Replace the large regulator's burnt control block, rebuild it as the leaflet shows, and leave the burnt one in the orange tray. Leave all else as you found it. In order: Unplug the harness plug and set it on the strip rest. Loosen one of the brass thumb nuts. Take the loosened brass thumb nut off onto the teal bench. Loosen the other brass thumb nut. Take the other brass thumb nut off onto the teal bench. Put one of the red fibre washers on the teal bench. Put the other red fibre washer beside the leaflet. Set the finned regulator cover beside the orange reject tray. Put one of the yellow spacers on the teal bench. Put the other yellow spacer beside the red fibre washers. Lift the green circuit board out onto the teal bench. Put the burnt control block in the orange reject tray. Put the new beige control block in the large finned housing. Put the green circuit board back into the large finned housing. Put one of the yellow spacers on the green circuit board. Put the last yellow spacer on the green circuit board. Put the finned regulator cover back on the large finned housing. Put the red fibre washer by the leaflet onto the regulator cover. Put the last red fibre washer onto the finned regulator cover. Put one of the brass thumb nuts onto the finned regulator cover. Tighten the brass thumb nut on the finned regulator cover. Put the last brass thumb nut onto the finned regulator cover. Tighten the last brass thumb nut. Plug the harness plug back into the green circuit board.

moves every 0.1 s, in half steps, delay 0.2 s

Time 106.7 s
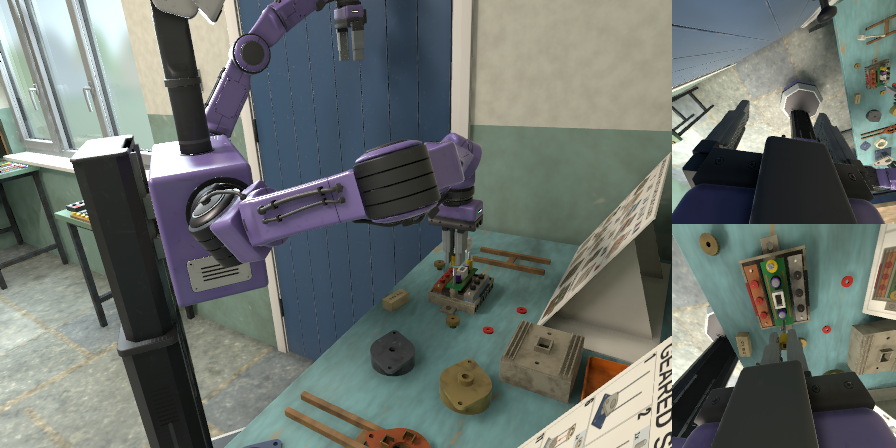C522 R551611457500600500582500443013e514544382 L508516578500600500534500406094e444506547

R507494404
R509502388
R509510388
R506534410
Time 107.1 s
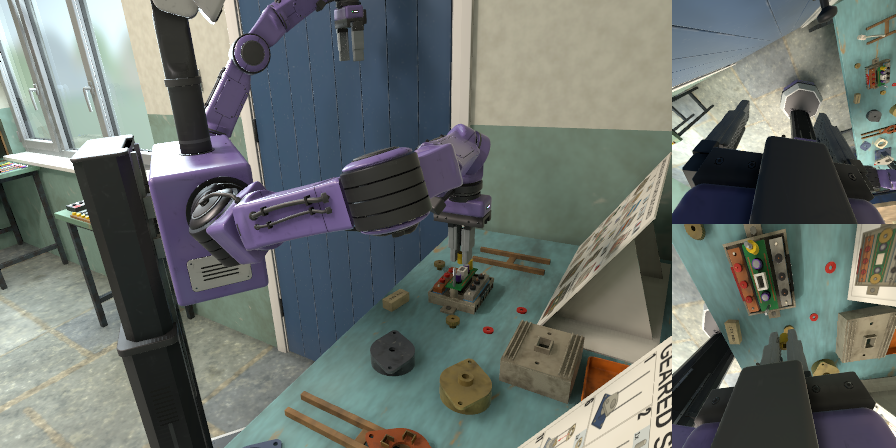C522 R552607445500600501582500443013e509545373 L508516578500600500534500406094e444506547

R504562438
R503590468
R502604488e507536497
R500600498
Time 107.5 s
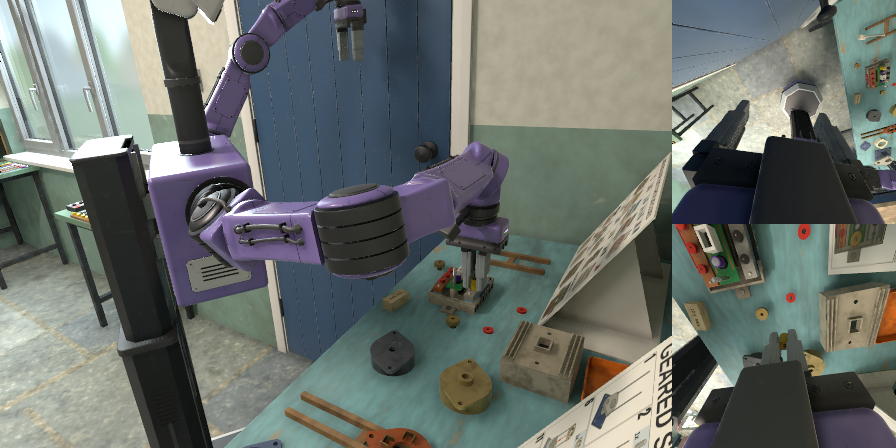C522 R554613427500600500582500443013e502552361 L508516577500600500534500406094e444506547

R500586500
R500562500
R498542500
R498522500
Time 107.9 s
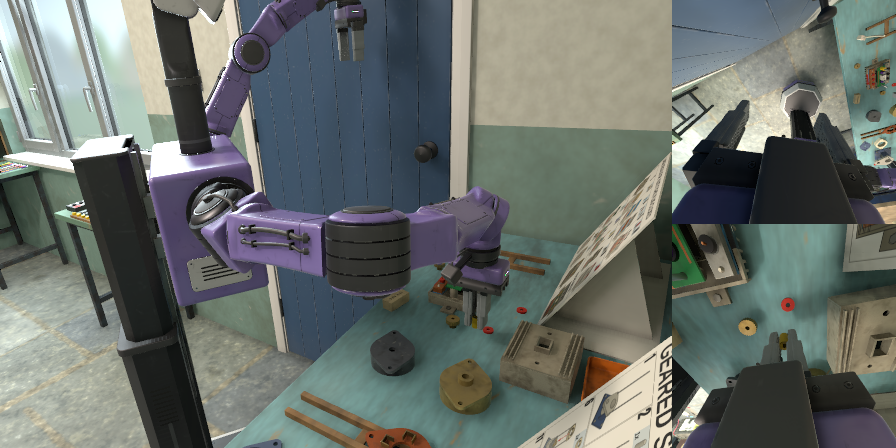C522 R554632426500600500582500443013e504557362 L508516578500600500534500406094e444506547

R500508502500500500517
hold
hold
hold
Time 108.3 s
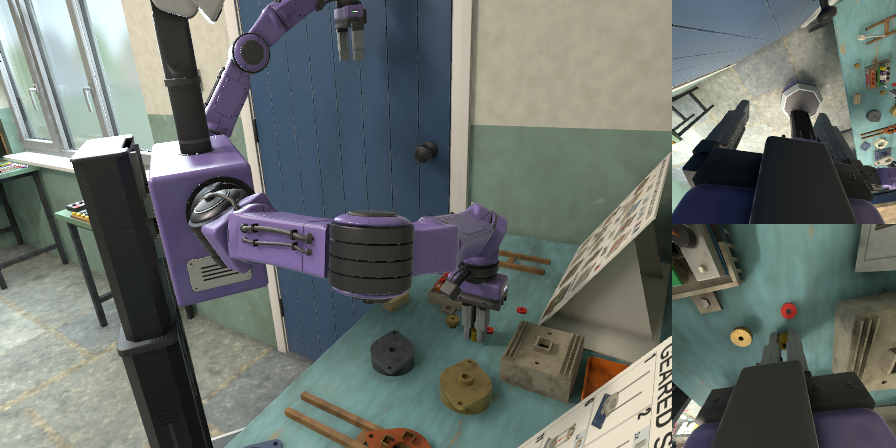C522 R554637426500600500582500443015e505558362 L508516577500600500534500406094e444506547

hold
hold
R500474500
R500446500
R500414500
